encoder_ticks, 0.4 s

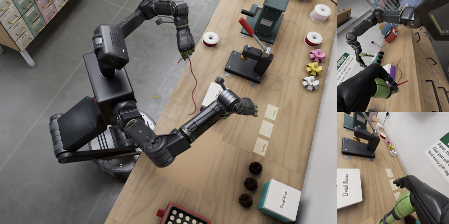R joints -12 129 30 88 117 -67 18, 481 -380 1073, 0 0 -100, 100 0 0, 96, tips 15 -12 123, 21 106 124, 4 106 125, -13 107 122, -28 104 102. L joints 96 27 -56 98 115 -79 -32, 393 -11 1037, 18 -21 -96, 30 94 -15, 0, tips 15 -38 126, 17 -51 125, 6 -45 63, -10 -41 57, -21 -41 52. Torso joints 239. Camera -4 -720 2062, 19 40 -90, 93 -35 4
1911,3511,2385,3052,3382,1285,2252,96,15,-12,123,21,106,124,4,106,125,-13,107,122,-28,104,102,3143,2360,1413,3162,3354,1146,1685,0,15,-38,126,17,-51,125,6,-45,63,-10,-41,57,-21,-41,52,239

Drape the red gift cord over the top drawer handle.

1911,3510,2385,3053,3382,1286,2253,96,15,-12,123,21,106,124,4,106,125,-13,107,122,-28,104,102,3244,2350,1416,3162,3304,1193,1940,0,16,-56,120,19,-37,120,6,-45,63,-10,-44,56,-21,-41,52,238
